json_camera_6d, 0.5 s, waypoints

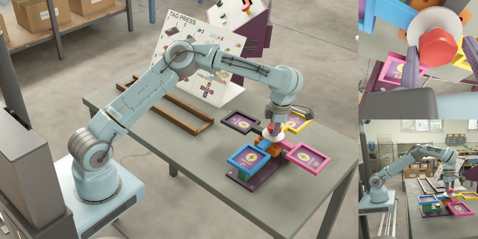R 315 37 1260, 1 79 62, 7 -62 78, 52. Base. Camera 952, 0 -79 -62
{"arm": {"position": [0.315, 0.037, 1.260], "rotation": [-0.997, -0.039, 0.060, 0.071, -0.618, 0.783], "gripper": 0.052}, "base": [0.000, 0.000, 0.000]}

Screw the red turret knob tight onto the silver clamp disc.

{"arm": {"position": [0.336, 0.034, 1.264], "rotation": [-0.625, 0.484, -0.613, -0.781, -0.381, 0.495], "gripper": 0.052}, "base": [0.000, 0.000, 0.000]}
